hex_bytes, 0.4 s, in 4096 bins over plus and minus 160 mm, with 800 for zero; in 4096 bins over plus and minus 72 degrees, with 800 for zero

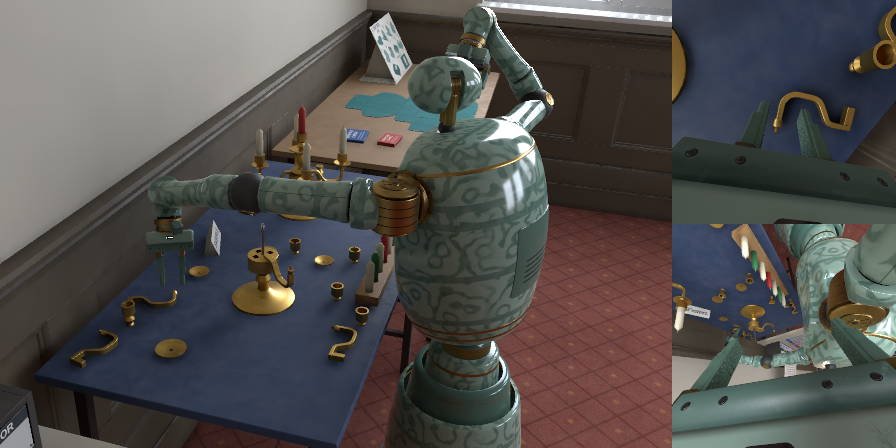R 342 544 1914, -31 76 -57, 87 -1 -49, 110. L -365 931 1523, 8 91 -40, -98 0 -19, 36. Base. Camera 985, 2 45 89, 100 -3 0

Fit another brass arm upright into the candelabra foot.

80080080080080080000078A7E596C800800800ACF800800800
